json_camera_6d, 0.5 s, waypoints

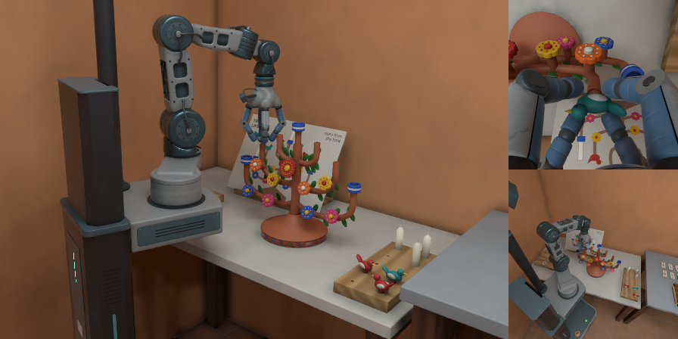R 27 -104 1732, -2 95 31, -9 -31 95, 36, tips 0 -28 157, 27 0 157, 0 27 157, -28 0 157. Base. Camera 712, 2 -95 -30
{"arm": {"position": [0.027, -0.104, 1.732], "rotation": [-0.996, 0.007, -0.090, -0.088, -0.306, 0.948], "gripper": 0.036, "thumb": [0.000, -0.028, 0.157], "index": [0.027, 0.000, 0.157], "middle": [0.000, 0.027, 0.157], "ring": [-0.028, 0.000, 0.157]}, "base": [0.000, 0.000, 0.000]}

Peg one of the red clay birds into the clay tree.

{"arm": {"position": [0.039, -0.159, 1.695], "rotation": [-0.996, 0.007, -0.090, -0.088, -0.306, 0.948], "gripper": 0.045, "thumb": [0.000, -0.032, 0.157], "index": [0.032, 0.000, 0.157], "middle": [0.000, 0.032, 0.157], "ring": [-0.032, 0.000, 0.157]}, "base": [0.000, 0.000, 0.000]}
